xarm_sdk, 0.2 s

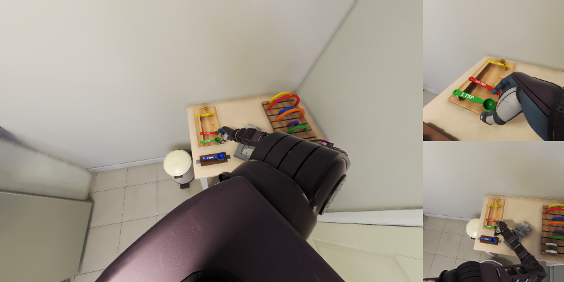R 359 -315 40, 28 51 -81, 87 -49 -1, 27, tips 13 12 104, 13 67 106, 5 37 62, -8 33 56, -18 33 50. Base. Head -40 62. Camera 98 -45 703, 36 -31 -88, -65 -76 0
arm.set_servo_cartesian([359.2, -315.2, 40.1, -179.2, -35.8, 60.3])
arm.set_gripper_position(287)
arm.move_thumb(13.0, 11.9, 104.4)
arm.move_index(12.8, 66.7, 105.7)
arm.move_middle(5.1, 36.6, 62.2)
arm.move_ring(-8.1, 33.4, 55.7)
arm.move_little(-17.6, 32.7, 49.9)
base.move(0.0, 0.0, 0.0)
head.move(-40.3, 61.7)

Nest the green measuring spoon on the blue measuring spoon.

arm.set_servo_cartesian([362.6, -314.7, 26.6, -179.2, -35.8, 60.2])
arm.set_gripper_position(242)
arm.move_thumb(13.0, 16.6, 103.9)
arm.move_index(12.8, 63.2, 105.2)
arm.move_middle(5.1, 36.6, 61.2)
arm.move_ring(-8.2, 33.8, 55.4)
arm.move_little(-17.2, 32.7, 49.5)
base.move(-0.1, 0.0, 0.0)
